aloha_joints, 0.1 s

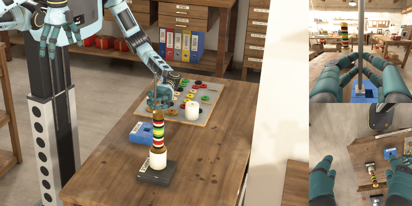R joints 171 81 -138 114 -67 115 123, 343 -378 452, 0 0 -100, 0 100 0, 112, tips 19 -66 131, 19 66 131, -19 66 131, -19 -66 131. L joints 20 15 -38 70 124 -50 -14, 495 -58 151, 21 -98 0, -98 -21 1, 4, tips 19 11 130, 19 -10 131, -19 -10 131, -19 10 131. Torso joints 870. Base. Camera 1265 -1345 953, -45 76 -47, 85 52 1
[0.351, 0.258, -0.659, 1.226, 2.161, -0.874, -0.248, 0.04, 0.019, 0.011, 0.130, 0.019, -0.010, 0.131, -0.019, -0.010, 0.131, -0.019, 0.010, 0.131, 2.982, 1.420, -2.410, 1.995, -1.169, 2.010, 2.154, 1.00, 0.019, -0.066, 0.131, 0.019, 0.066, 0.131, -0.019, 0.066, 0.131, -0.019, -0.066, 0.131, 0.870, 0.000, 0.000, 0.000]

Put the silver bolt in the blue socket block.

[0.359, 0.263, -0.671, 1.228, 2.153, -0.866, -0.221, 0.00, 0.019, 0.000, 0.126, 0.019, 0.007, 0.122, -0.019, 0.007, 0.122, -0.019, -0.007, 0.122, 2.982, 1.421, -2.410, 1.995, -1.169, 2.011, 2.153, 1.00, 0.019, -0.066, 0.131, 0.019, 0.066, 0.131, -0.019, 0.066, 0.131, -0.019, -0.066, 0.131, 0.870, 0.000, 0.000, 0.000]
